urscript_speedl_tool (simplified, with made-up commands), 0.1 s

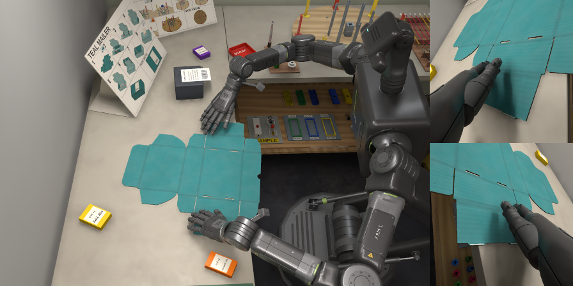R 65 1174 1142, -1 100 0, -62 -1 -79, 29, tips 55 104 75, 27 143 97, 3 153 103, -17 145 97, -40 123 85. L 36 1175 642, -1 100 0, 65 1 -76, 30, tips 55 -104 74, 27 -144 97, 3 -154 102, -17 -145 97, -40 -121 88. Base. Camera 1922, 2 75 66, 100 -2 0

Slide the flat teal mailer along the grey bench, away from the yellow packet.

right: speedl(in_tool([0.000, 0.000, 0.000, 0.00, 0.00, 0.00]), a=5)
right: rq_move(181)
right: set_thumb([0.000, 0.000, 0.000])
right: set_index([0.000, 0.000, 0.000])
right: set_middle([0.000, 0.000, 0.000])
right: set_ring([0.000, 0.000, 0.000])
right: set_little([0.000, 0.000, 0.000])
left: speedl(in_tool([0.096, 0.102, -0.003, -0.03, -0.02, -0.09]), a=5)
left: rq_move(178)
left: set_thumb([0.000, 0.000, 0.000])
left: set_index([0.000, 0.000, 0.000])
left: set_middle([0.000, 0.000, 0.000])
left: set_ring([0.000, 0.000, 0.000])
left: set_little([0.000, 0.000, 0.000])
set_base([0.000, 0.000, 0.00])
